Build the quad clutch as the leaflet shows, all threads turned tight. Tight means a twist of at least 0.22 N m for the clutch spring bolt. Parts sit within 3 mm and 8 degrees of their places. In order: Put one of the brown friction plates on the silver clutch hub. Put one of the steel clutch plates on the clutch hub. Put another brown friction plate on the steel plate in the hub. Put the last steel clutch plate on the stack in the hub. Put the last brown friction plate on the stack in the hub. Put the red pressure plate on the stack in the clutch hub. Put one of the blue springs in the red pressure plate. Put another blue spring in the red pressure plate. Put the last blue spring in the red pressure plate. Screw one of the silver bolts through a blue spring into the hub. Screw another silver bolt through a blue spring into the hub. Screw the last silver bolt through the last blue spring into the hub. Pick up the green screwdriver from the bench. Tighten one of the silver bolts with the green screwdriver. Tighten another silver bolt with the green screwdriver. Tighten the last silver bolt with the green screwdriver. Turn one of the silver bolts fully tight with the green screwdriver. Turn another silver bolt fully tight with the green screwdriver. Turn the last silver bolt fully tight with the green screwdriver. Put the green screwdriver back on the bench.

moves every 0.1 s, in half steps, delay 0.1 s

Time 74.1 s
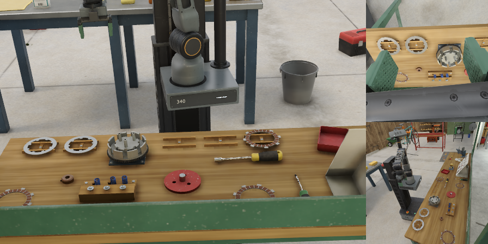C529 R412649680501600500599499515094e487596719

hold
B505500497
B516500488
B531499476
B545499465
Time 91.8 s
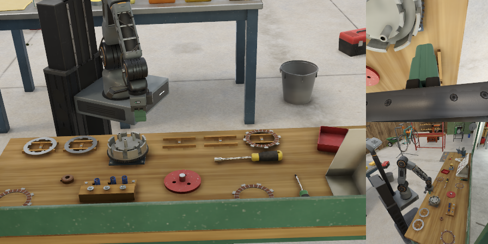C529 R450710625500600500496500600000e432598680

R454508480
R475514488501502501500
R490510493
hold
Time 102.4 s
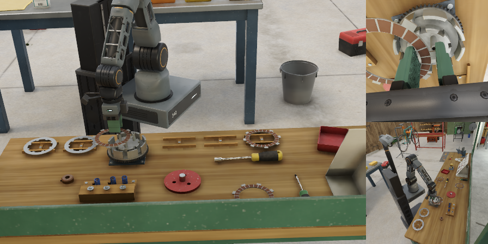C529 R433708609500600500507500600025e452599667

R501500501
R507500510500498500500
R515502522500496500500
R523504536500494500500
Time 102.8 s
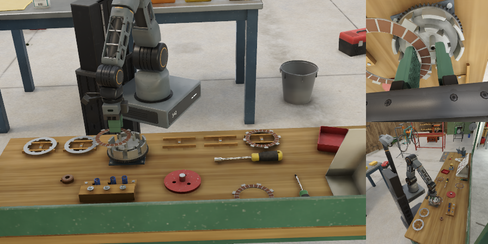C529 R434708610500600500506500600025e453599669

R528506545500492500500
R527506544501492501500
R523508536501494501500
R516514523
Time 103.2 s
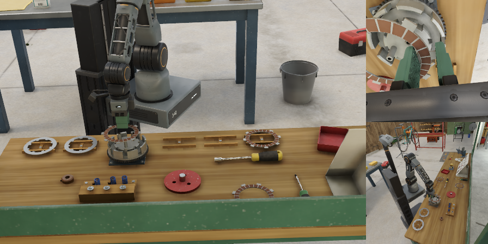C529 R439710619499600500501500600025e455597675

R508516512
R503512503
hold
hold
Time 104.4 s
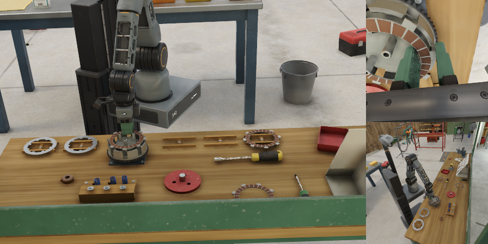C529 R441719622500600501499499600025e453599667

R500512500500500500510
R500508500500500500506
hold
R500500500
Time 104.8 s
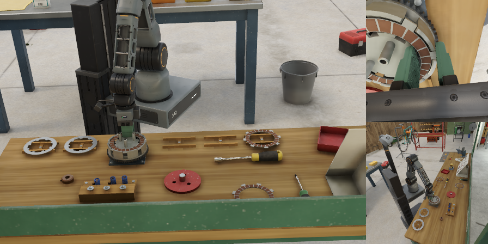C529 R441721622500600501499499600031e453600666

hold
hold
hold
hold
R500484500
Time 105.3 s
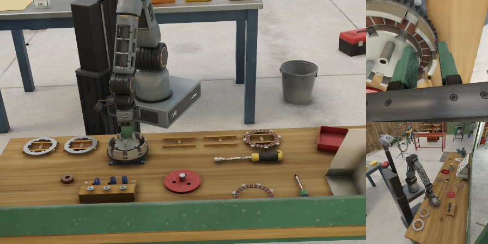C529 R441721622500600501499499600031e453600666

R500466500
R497456503
R491454502
R477468508500498500500
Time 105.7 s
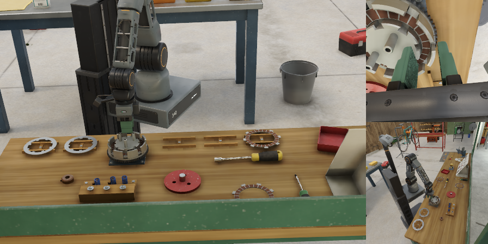C529 R440714622500600501499499600031e455597674

R458484514
R437494520500496500500
R421498524500496500500
R408500527500494500500
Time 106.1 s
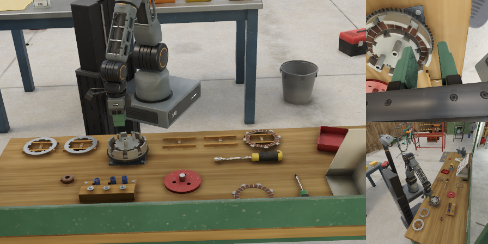C529 R430710625500600501497499600031e453597676

R403502530499494501500
R401502531499494501500
R403504530501494501500
R407518529501492501500
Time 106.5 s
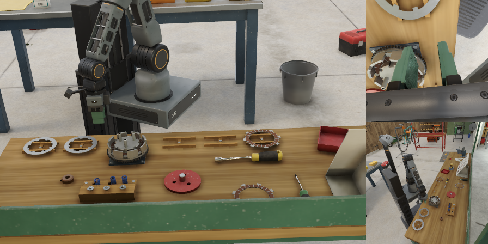C529 R410710631501600500493500600031e445598675

R415536526500490503500
R438554519500490503500
R464562511501492501500
R484552504501494501500
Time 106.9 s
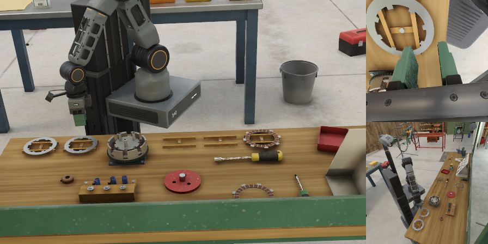C529 R395719636501600500486500599031e433603669

R496536501
R500518500
R500506500
hold
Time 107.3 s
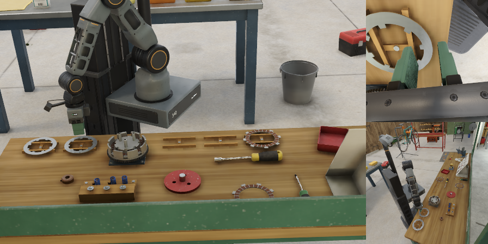C529 R393725636500600500484500599031e430605666

hold
R504512499
R506522497499498499500
R504524499
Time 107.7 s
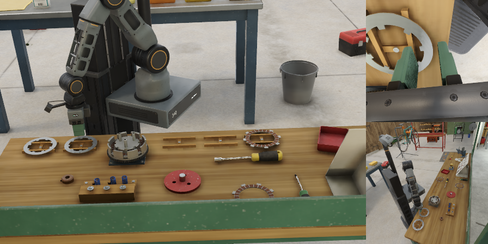C529 R394728636500600500484500599031e429606665

R501518499500500500500
R501516499
R501514499
R500508500
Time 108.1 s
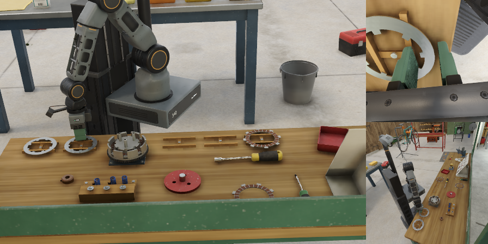C529 R394731636500600500484500599031e427608663

hold
hold
R500500500501500499469
hold
R500500500500500500500
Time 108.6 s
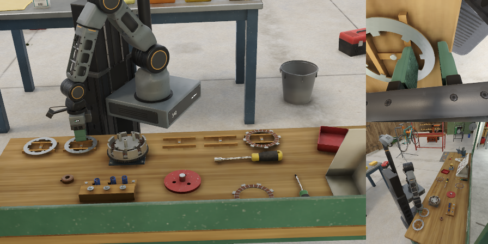C529 R394732636501600500484500599031e426608663

hold
hold
hold
hold
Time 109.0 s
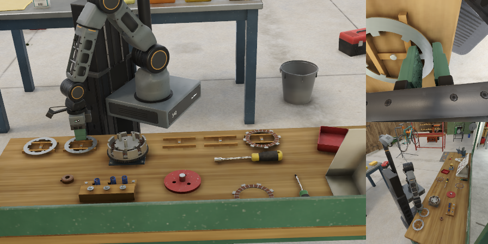C529 R394732636501600500484500599018e426608663

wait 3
R500486500500504500500
R500468500500506500500
R500446500500510500500
R503430500499514501500
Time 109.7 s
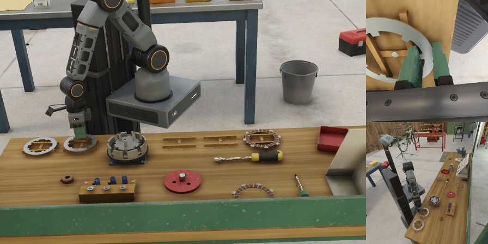C529 R394727636501600500487500599018e431605666

R511424498499516501500
R526428493500514500500
R547450484501510499500
R568472476
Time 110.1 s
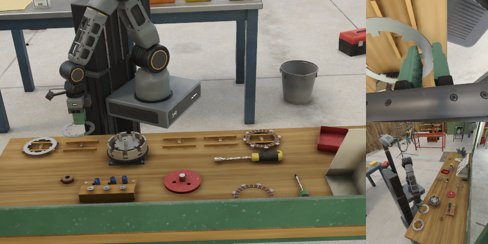C529 R398712635500600500498500600018e442599674

R582488471500502500500
R589496470
R595500467499500499500
R593502468
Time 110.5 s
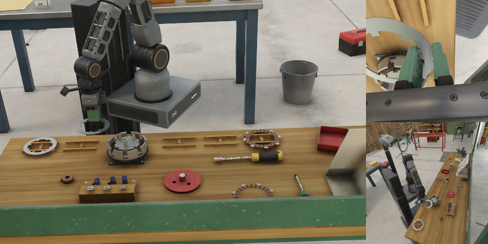C529 R413709629499600501500499600018e449598676

R590502468
R586500470
R570502476
R556506481
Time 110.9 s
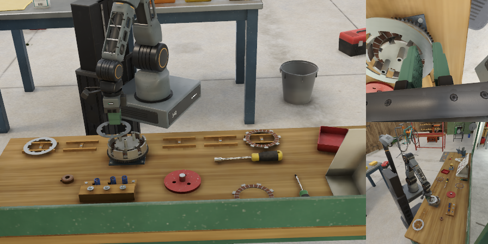C529 R432709623499600500499500600018e454597676

R534514487
R517518492
R506514497
hold
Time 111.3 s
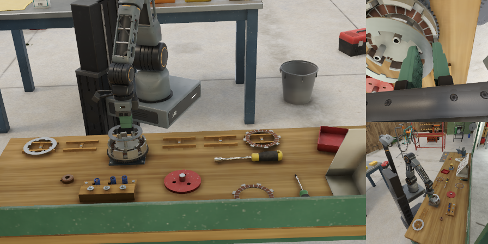C529 R441712620500600500499500600018e455597673

hold
hold
R500512500
R500524500
